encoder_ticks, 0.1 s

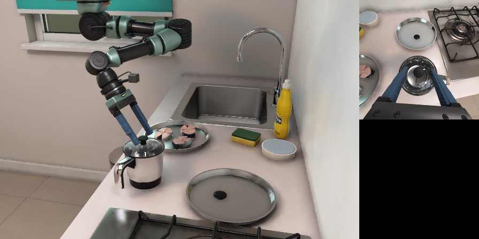R joints -1 88 104 135 -49 -100 60, 307 -286 155, 56 -13 -82, -24 -97 0, 60. Torso joints 679. Camera 606 -1124 603, -20 89 -41, 98 22 -1
2033,3053,3226,3588,1487,907,2726,60,679

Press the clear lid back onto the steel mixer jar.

2037,3084,3140,3614,1403,863,2729,60,679
